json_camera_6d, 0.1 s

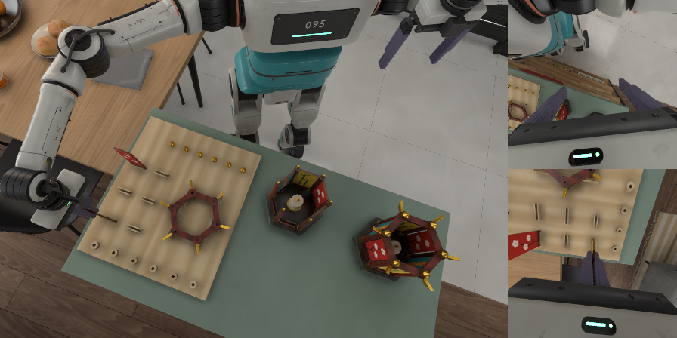R -441 116 800, -5 33 94, -35 88 -32, 4. L 392 -275 742, -5 33 94, 99 -13 10, 128. Base. Camera 1772, 5 -33 -94
{"right": {"position": [-0.441, 0.116, 0.800], "rotation": [0.936, 0.344, -0.074, -0.349, 0.879, -0.325], "gripper": 0.004}, "left": {"position": [0.392, -0.275, 0.742], "rotation": [-0.156, -0.935, 0.318, 0.986, -0.132, 0.098], "gripper": 0.128}, "base": [0.000, 0.000, 0.000]}

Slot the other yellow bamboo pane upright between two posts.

{"right": {"position": [-0.431, 0.109, 0.780], "rotation": [0.936, 0.344, -0.074, -0.349, 0.879, -0.327], "gripper": 0.000}, "left": {"position": [0.392, -0.275, 0.742], "rotation": [-0.156, -0.935, 0.318, 0.986, -0.132, 0.098], "gripper": 0.128}, "base": [0.000, 0.000, 0.000]}
